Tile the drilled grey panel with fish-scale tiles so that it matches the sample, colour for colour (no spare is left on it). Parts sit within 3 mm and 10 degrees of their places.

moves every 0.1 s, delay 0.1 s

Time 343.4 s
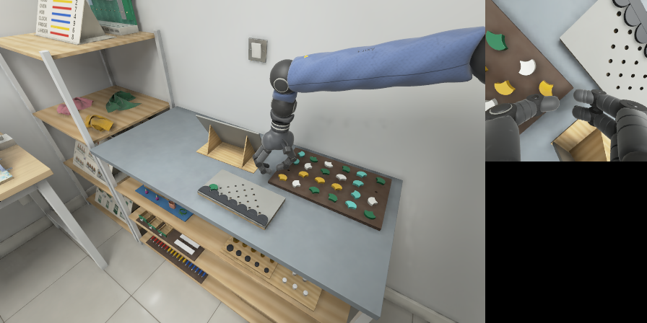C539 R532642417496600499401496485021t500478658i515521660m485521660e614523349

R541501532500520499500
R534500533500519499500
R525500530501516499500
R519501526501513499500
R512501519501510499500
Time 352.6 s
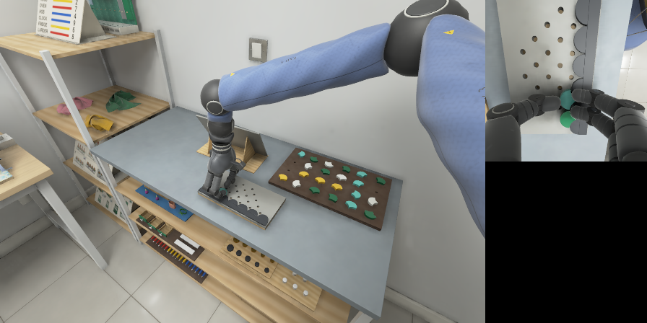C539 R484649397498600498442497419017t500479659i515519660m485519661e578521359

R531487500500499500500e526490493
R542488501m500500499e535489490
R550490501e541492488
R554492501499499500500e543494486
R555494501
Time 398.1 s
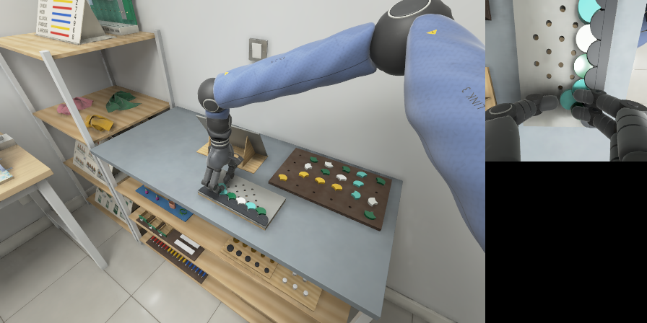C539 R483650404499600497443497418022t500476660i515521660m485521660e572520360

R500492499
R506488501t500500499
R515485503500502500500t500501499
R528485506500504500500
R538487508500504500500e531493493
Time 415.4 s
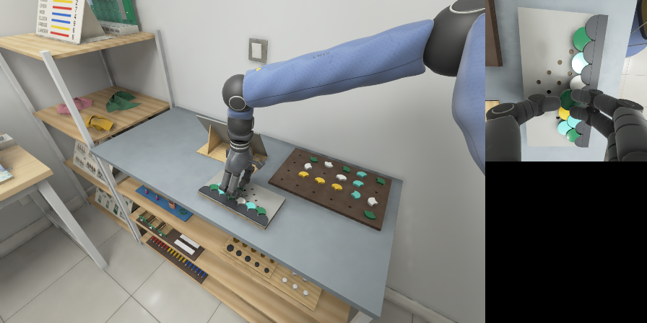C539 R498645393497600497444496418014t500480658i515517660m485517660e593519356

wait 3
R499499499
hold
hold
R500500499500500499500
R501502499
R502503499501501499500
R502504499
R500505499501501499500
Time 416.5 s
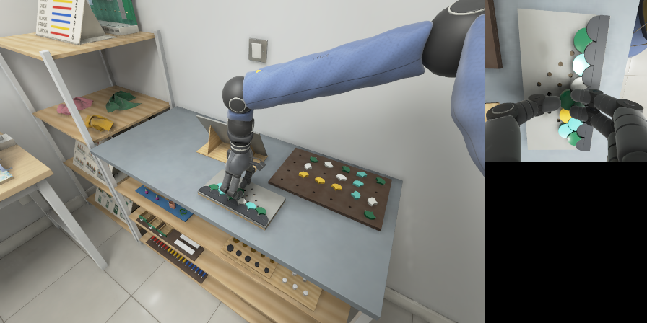C539 R499646393498600497443496418014t500480658i515517660m485517660e593520356

R499505499
R499504499
R499503499
R499503499
R499502499
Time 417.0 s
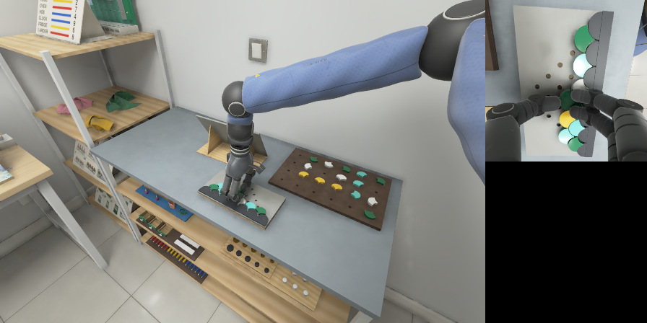C539 R499649393499600498442497418014t500480658i515517660m485517660e592522357

hold
R499499499t500504498i500498500m500497498
hold
hold
hold
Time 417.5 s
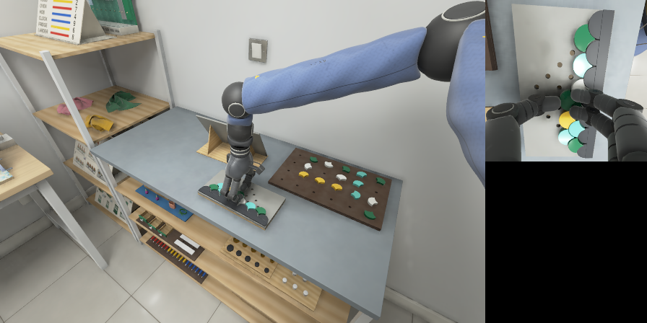C539 R499650393499600498442497418014t500480659i515517661m485517660e592522357

hold
hold
R499498499
Rt500501500i500499500m500499500
R499496499t500499500i500501500m500501500
R500494500t500498500i500502500m500502500
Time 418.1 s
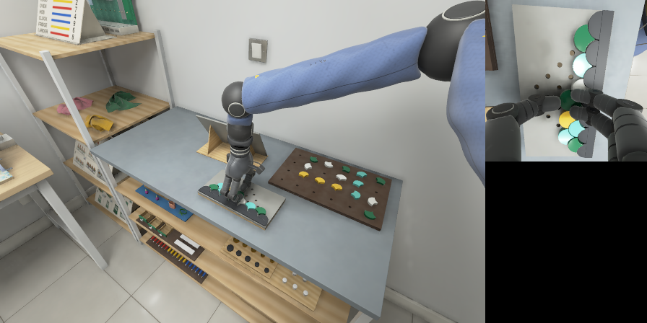C539 R499650393499600498442498418014t500480659i515517661m485517660e592522357

R506491502500501500500t500496500i500504500m500504500
R514489504500503500500t500497500i500505499m500505500
R527489508500506500500
R538490512500508500500m500502500
R546491515500510500500e534498488
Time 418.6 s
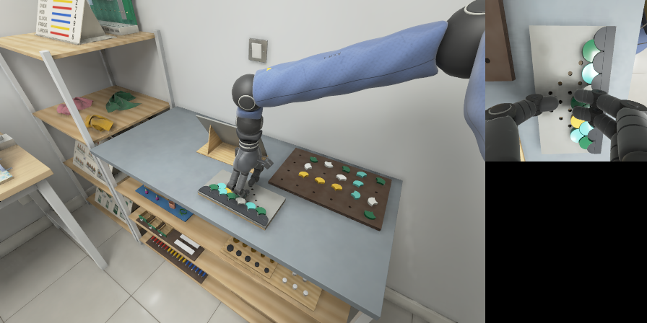C539 R508645396499600498437498422023t500476659i515522660m485522660e598520355

R549492516499511500500e534498487
R549494516499511500500e532500487
R549495516500510500500
R549496516500510499500
R549496516500511499500
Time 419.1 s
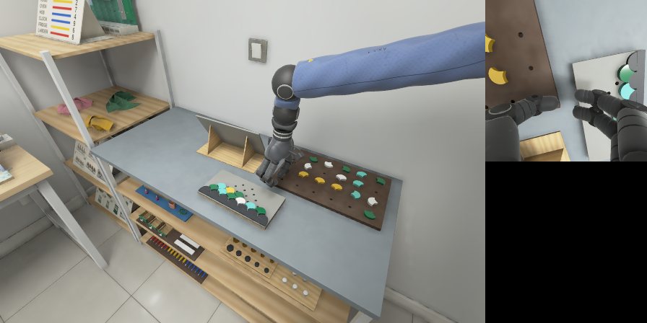C539 R534642404497600497424496435023t500476659i515522660m485522660e616519347

R549498516500511500500
R549499516500510500500e526503486
R550499516500510499500e521502488
R549498516501511499500e520505489
R549500516501511499500e520507489
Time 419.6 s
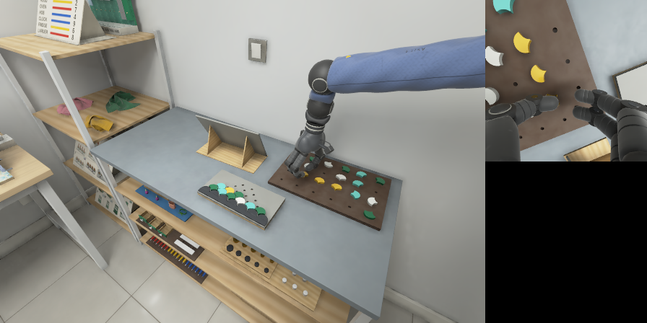C539 R560642414496600498413496452023t500476659i515522660m485522660e631520340

R549501516500511500500e517506490
R548500516500510500500
R549500515500510499500
R547500515501510499500
R543501514501510499500
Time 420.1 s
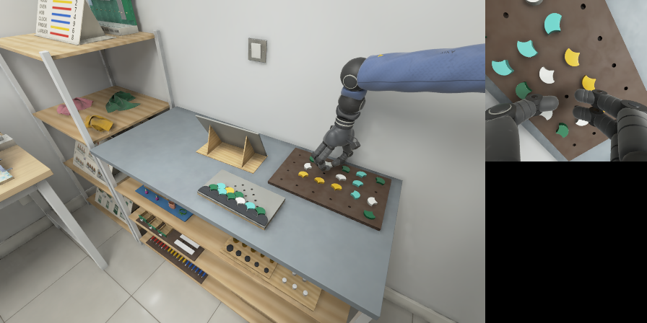C539 R587643422496600498405495470023t500476659i515522660m485522660e640523334

R536500512501508499500
R530500510500506500500
R522500507500505500500e501504500
R514501504501504499500
R506500501
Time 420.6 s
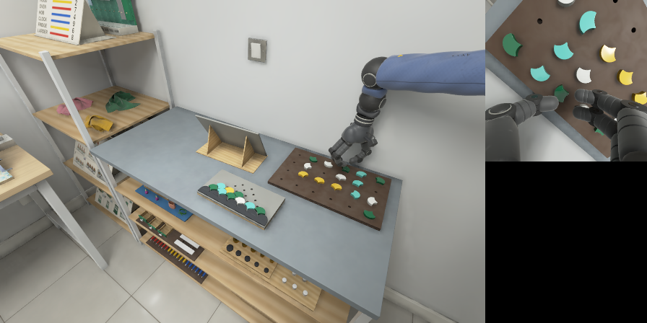C539 R604644428495600499402495482023t500476659i515522660m485522660e644526331

R502499500
hold
hold
hold
R500504500
R500510500
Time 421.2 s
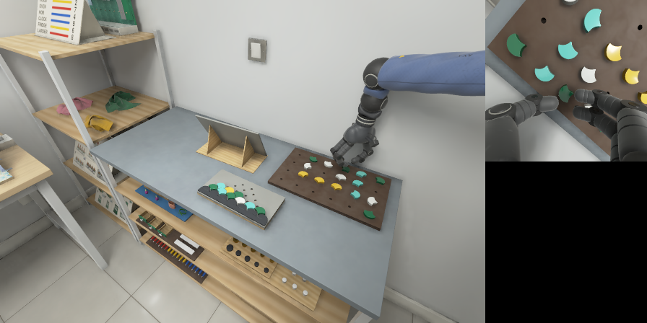C539 R605644429496600500402496483023t500476659i515522660m485522660e645526331

R500513500
R500512499
R500510499500500500500
R499506499t500505500i500496500m500496500
R499503499t500506500i500495500m500495500
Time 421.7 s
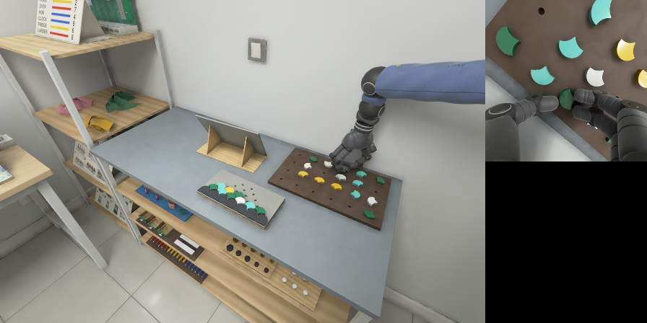C539 R606651429496600499402496483023t500476659i515522660m485522660e645530332

R499501499i500495500m500495500
Rt500504500i500495500m500495500
Rt500498500i500499500m500499500
Rt500500499i500499499m500498499
Rt500502498i500497498m500497498
R499499499t500504498i500497498m500497498
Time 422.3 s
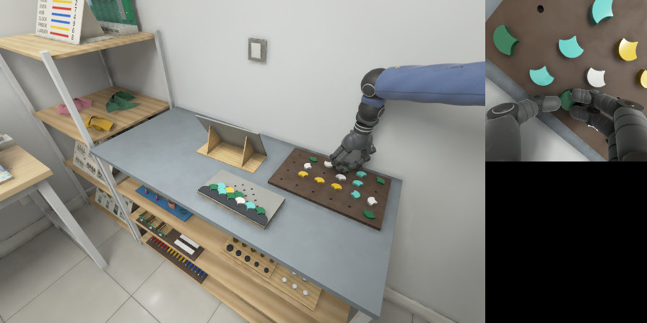C539 R606652429496600499402496483015t500480658i515518660m485518660e645530332

R499495499
R499490499t500505498i500496498m500496498
R499487499
R497486499
R491488496500498500500
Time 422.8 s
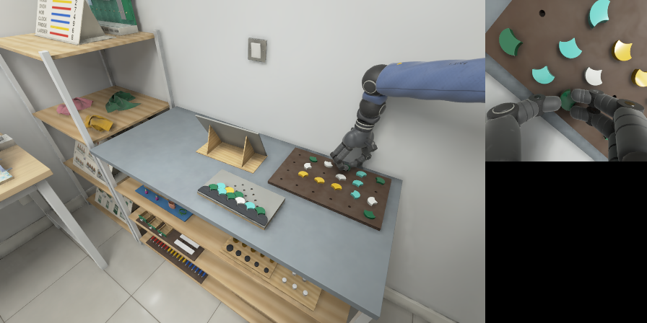C539 R606649429496600499402496483014t500481658i515517660m485518660e645529332

R483490492499496500500e495493502
R470492487499493500500
R458492483500491500500
R450493479500489500500
R448494478500488500500e488495508
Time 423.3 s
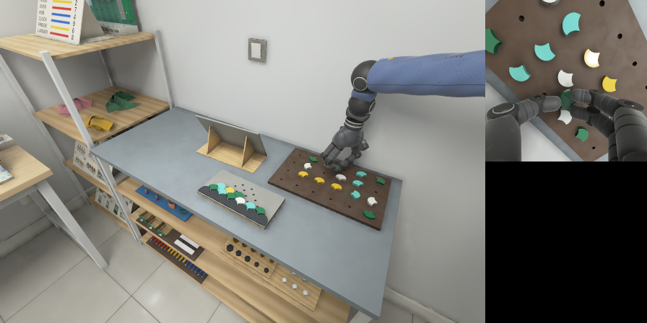C539 R591645423496600499404496472014t500481658i515517660m485518660e643525332

R447495478500488500500e485495510
R447496478499488500500e483495511
R447498477499488501500e482498512
R447498477500488501500e482499512
R447499477500488501500e480500513
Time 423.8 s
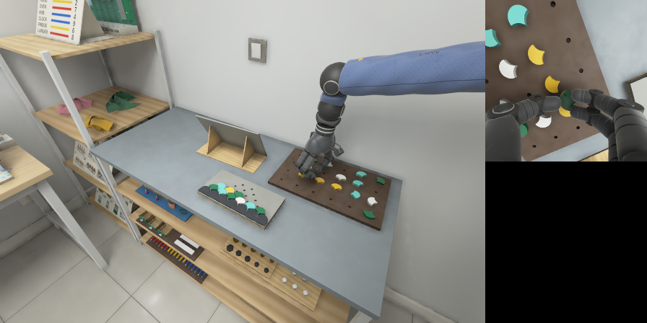C539 R564643411497600498413496451014t500481658i515517660m485518660e636521337

R447499478499488501500e477500515
R447500478499488500500e476500515
R447500478500488500500e474500515
R446500477500488501500e472501515
R447499478500488501500e470501515
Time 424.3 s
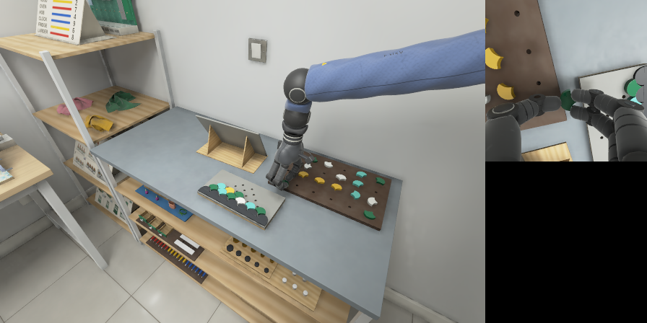C539 R536644400497600497426496433014t500481658i515517660m485518660e623519344

R450500478500489500500e469501515
R453500480499490500500e470502514
R459500483499491501500e475502511
R467501486500492501500
R477501489500494500500
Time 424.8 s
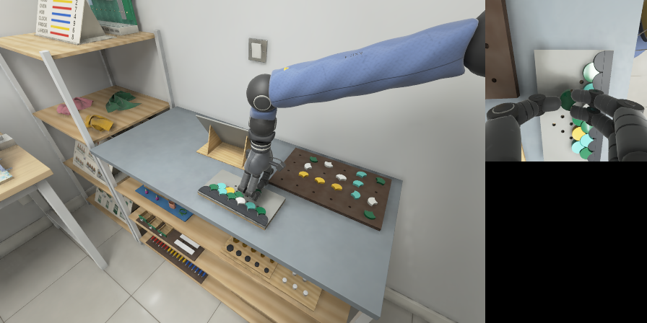C539 R512645390498600496440496420014t500481658i515517660m485518660e607519351

R483500492500496500500
R490500496
hold
R498499499500500501500
hold
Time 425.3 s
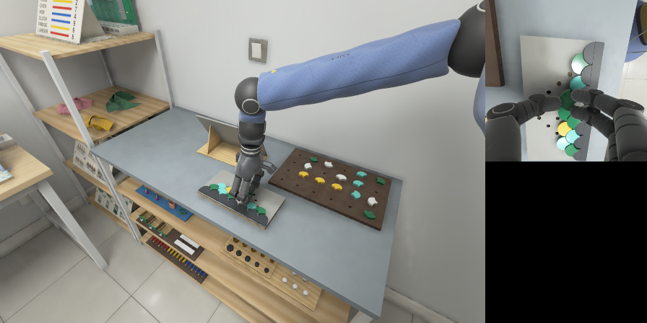C539 R506645387498600496444496417014t500481658i515517660m485518660e601519353

R499499499
hold
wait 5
R500500499501501499500
R501501499502504499500
R502502499502505499500
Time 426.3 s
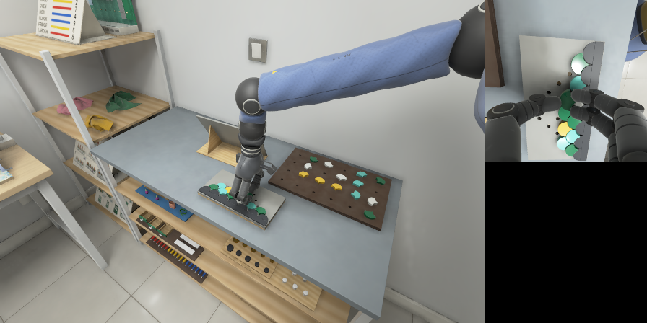C539 R506646387498600497443496418014t500481658i515517660m485518660e602519353

R502503500502505499500
R501504500
R500505499
R499505499
R498504499
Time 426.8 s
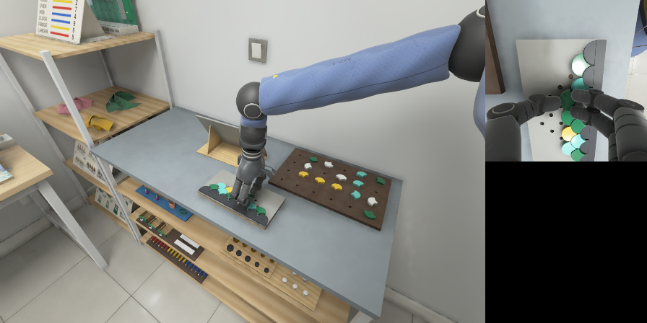C539 R507648387498600499438499421014t500481658i515517660m485518660e602521353

R498502499
R499501499
R499500499
hold
hold
Rt500503499i500497499
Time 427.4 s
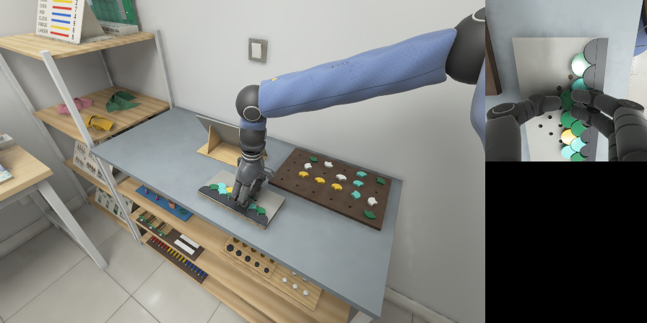C539 R507650387498600499438499421014t500481658i515517660m485518660e602522354

R499497499t500501500i500499500m500499500
R499495499t500499500i500501500m500501500
R500493500t500498500i500503500m500503500
R507491502t500497500i500504500m500504500
R516489505e511493494
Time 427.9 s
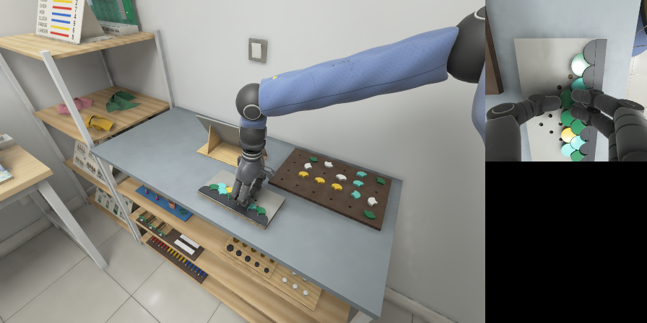C539 R507649387498600499438499421015t500480659i515517660m485518660e602521354

R529488509499499500500e521491490
R540488513e530492486
R548490516500499500500
R551493516500499500500
R551494517499498500500
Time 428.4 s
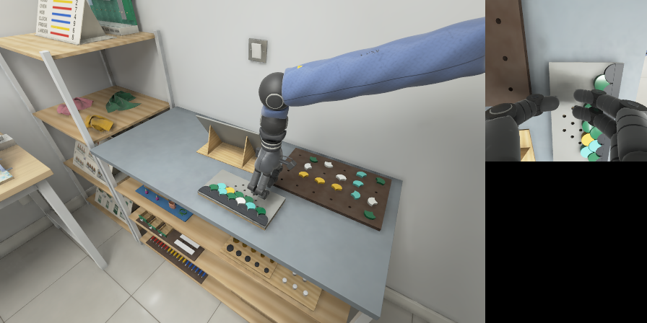C539 R524643393498600499440498420021t500477659i515521660m485521660e615517347

R551495517e528497484
R551496517500499499500
R551497516500499499500
R551499516
R552500517500499500500e521502487
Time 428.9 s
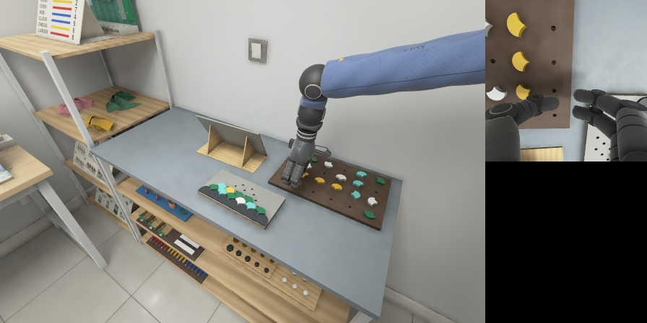C539 R552641403498600497442497419021t500477659i515521660m485521660e631516338

R552501517e518501488
R551500517500499499500
R548500516500498499500
R545500515
R539501512
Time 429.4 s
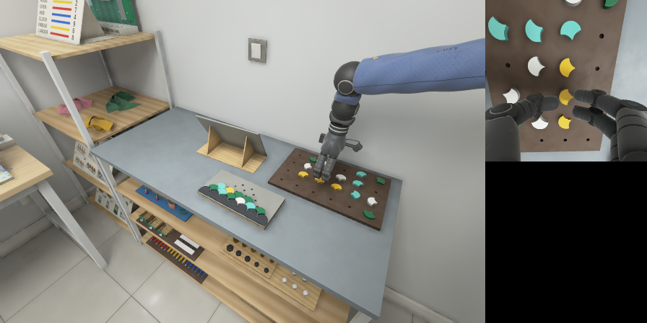C539 R580642412497600496444495417021t500477659i515521660m485521660e640517332

R532501509
R523501507500499499500e502502499
R514501504e499501501
R506500502
R503500500
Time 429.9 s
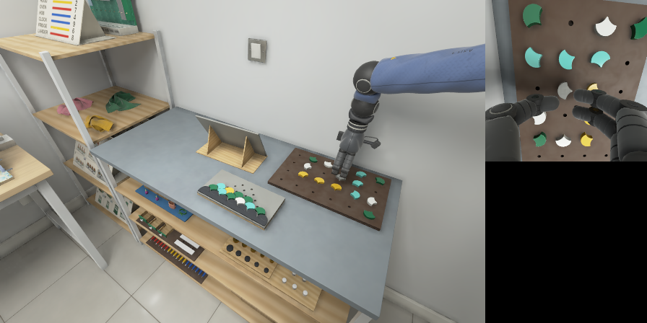C539 R595644417497600496445495417021t500477659i515521660m485521660e643518329

hold
hold
hold
R499504500
R500510500
R500513499
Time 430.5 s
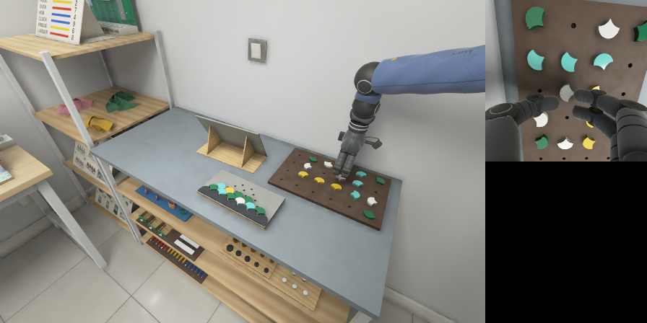C539 R596645417498600496445496417021t500477659i515521660m485521660e644518330

R500513499
R500511498
R499507498t500506500i500496500m500495500
R499502499501500500500t500507500i500495500
R499500499i500495500m500495500
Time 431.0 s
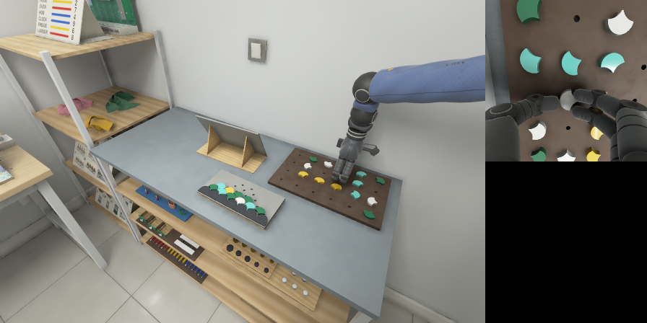C539 R597651417498600496445496417021t500478659i515521660m485521660e644522331

Rt500499500i500499500m500498500
R499500499t500501498i500498498m500498498
Rt500503497i500497498m500497498
Rt500505498i500496498m500496498
R499498499t500504498
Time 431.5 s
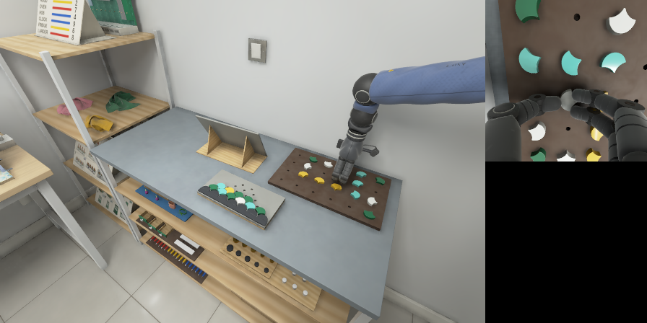C539 R597652417498600497445496417014t500481658i515518660m485518660e644523331

R499495499
R499491499m500496498
R499487500
R498486499
R492487496
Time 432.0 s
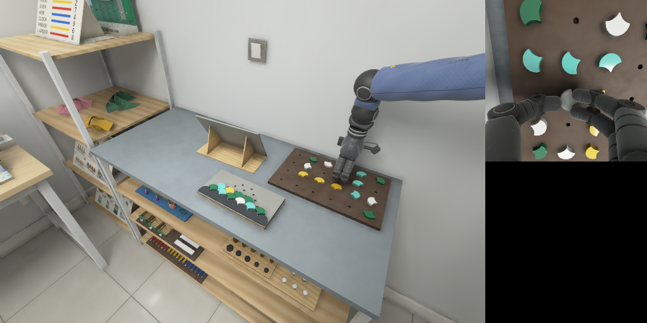C539 R597649417498600497445496417014t500481658i515518660m485518660e645521330

R483490493e495495502
R471492488e493495504
R460492483e491496506
R454493480e491499507
R452494479e489501509
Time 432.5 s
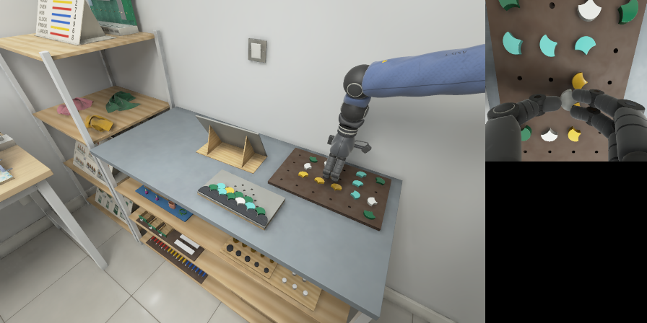C539 R583645412498600497445497417014t500481658i515518660m485518660e642518330

R451496478499501501500e487501510
R450497478e484500512
R450498478
R450498479
R451499478
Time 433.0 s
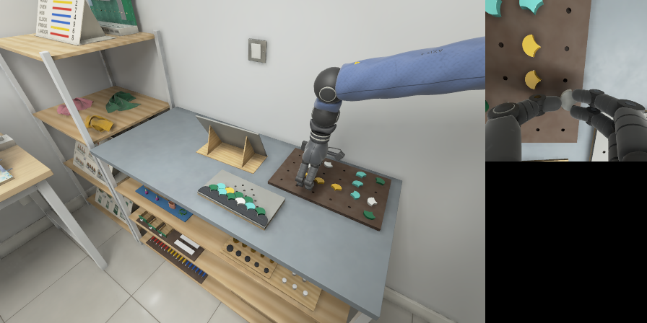C539 R558644400498600497444496417014t500481658i515518660m485518660e635517335

R451499479e477502515
R451500478e475502515
R450500478e475503515
R453501479
R456500481
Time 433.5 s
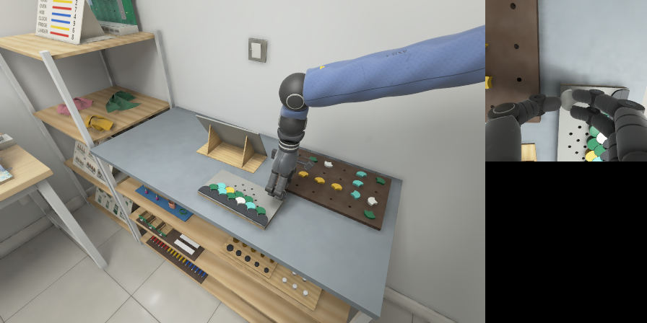C539 R532644389498600497444496417014t500481658i515518660m485518660e623516343

R463501484
R469501486
R477501490
R485501493e489501505
R492500496e495500502
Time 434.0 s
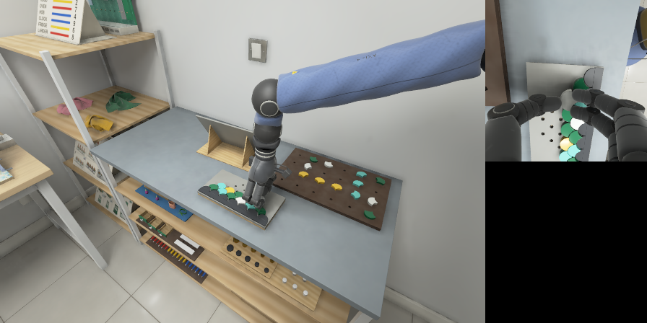C539 R516645382498600497444496417014t500481658i515518660m485518660e612519349

R496499498
hold
R499499499
hold
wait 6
R500501500
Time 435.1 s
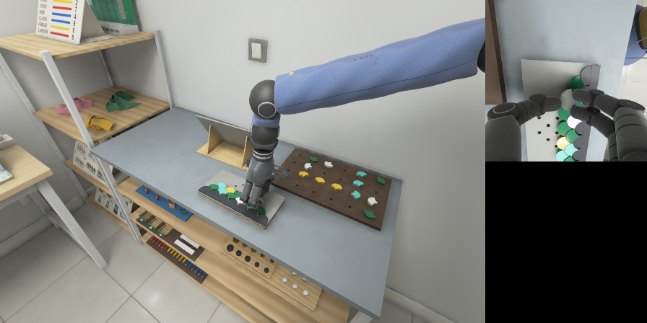C539 R514645382497600497444496417014t500481658i515518660m485518660e610518350

R502503500
R503504500
R501503500
R499504500501500499500
R499504500
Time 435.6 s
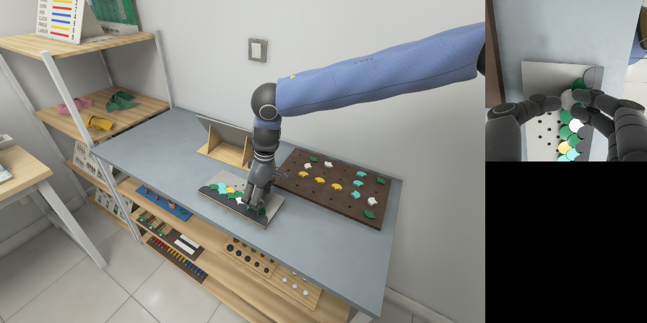C539 R515648382497600497444496417014t500481658i515518660m485518660e611519350

R499504499
R499503499
hold
R498500499
R498500499
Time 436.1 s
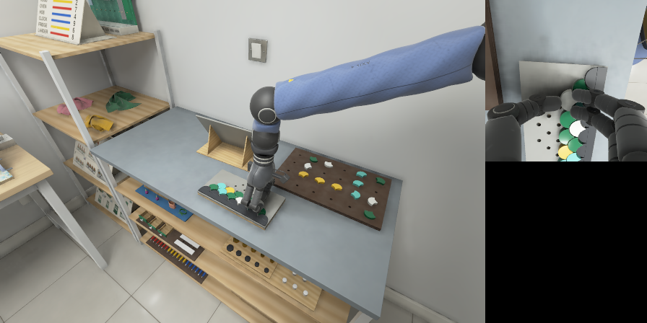C539 R515650382498600497444497417014t500481658i515518660m485518660e610521351

R499500499
Rt500503499i500495497m500495497
hold
Ri500496498m500496498
Rt500502499i500499500m500499500
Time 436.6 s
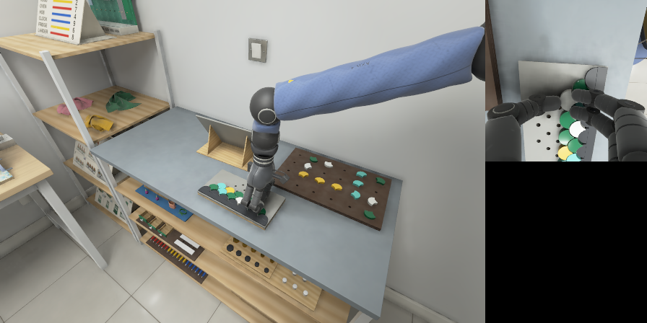C539 R515650382498600497444497417014t500480659i515518659m485517660e610521351

R499498499t500500499i500501501m500501501
R499496499t500498499i500503500m500503500
R499494500500499500500t500497499i500504500m500504500
R502491503500495500500t500497500i500503500
R507489508500489500500
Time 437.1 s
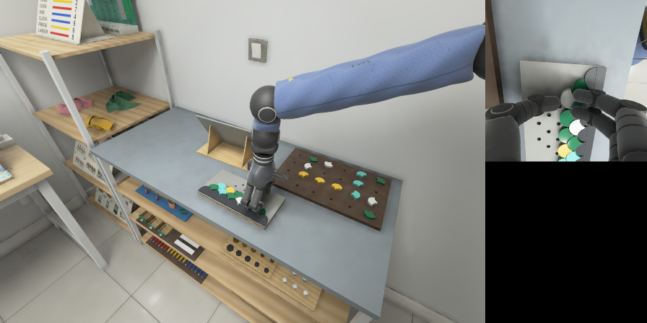C539 R515649382498600497445496416019t500479658i515521660m485520660e610520350

R516488516500479500500
R523489524500469500500e505484493
R527491528500463500500e502482493
R528492530500461500500e501484494
R529493530500460500500e500486495
